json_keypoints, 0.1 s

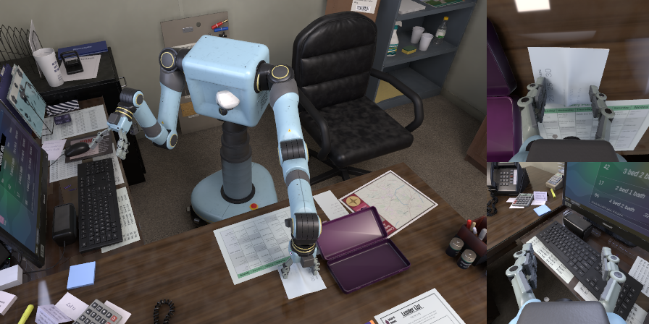R 564 -240 165, 87 0 -50, 0 -100 1, 104. L 653 518 7, 0 0 -100, 63 -78 0, 74. Camera 1236 616 999, -67 -31 -68, -40 92 -2
{"right": {"points": [459.7, -239.8, 224.7, 563.8, -178.0, 164.8, 563.9, -302.0, 165.5]}, "left": {"points": [653.3, 518.5, 127.5, 682.5, 481.7, 7.5, 623.4, 554.8, 7.4]}}

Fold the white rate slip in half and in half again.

{"right": {"points": [459.4, -240.0, 224.7, 563.6, -178.2, 164.8, 563.7, -302.2, 165.5]}, "left": {"points": [653.2, 518.1, 120.3, 682.4, 481.2, 0.3, 623.3, 554.2, 0.2]}}
